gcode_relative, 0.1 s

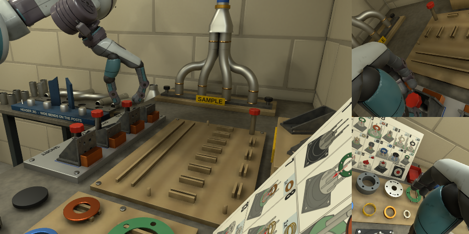R 691 -276 322, 0 0 -100, 95 -32 0, 119, tips 21 -14 152, 30 130 154, 6 130 155. L 653 262 104, 0 0 -100, -58 -81 0, 37, tips 21 -29 154, 34 -86 154, 9 -87 155. Base. Camera 1091 -311 295, -41 85 -33, 90 44 2

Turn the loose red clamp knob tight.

T2 G91 G1 X-0.1 Y0.0 Z-1.4 A0.0 B0.0 C0.0 S32.6
T2 M100 (thumb) -0.1 -3.0 0.0
T2 M100 (index) 0.0 1.3 0.0
T2 M100 (middle) 0.0 2.5 0.0
